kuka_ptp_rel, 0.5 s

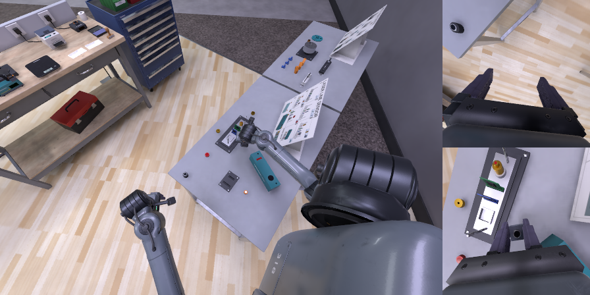R joints -19 16 25 101 -19 -73 -112, 334 -535 75, 16 -34 -93, -92 -40 -1, 29. L joints 15 -9 -32 84 16 -101 51, 463 -9 147, -1 -5 -100, -56 83 -3, 94. Torso joints 632. Base. Camera 193 -55 896, 24 -40 -88, -86 -52 0

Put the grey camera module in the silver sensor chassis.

R: PTP_REL {A1 16.81, A2 6.21, A3 -10.04, A4 -10.49, A5 12.77, A6 -14.91, A7 18.22}
R: GRIP(0.0)
L: PTP_REL {A1 -0.24, A2 0.10, A3 -0.13, A4 0.27, A5 0.04, A6 -0.09, A7 0.06}
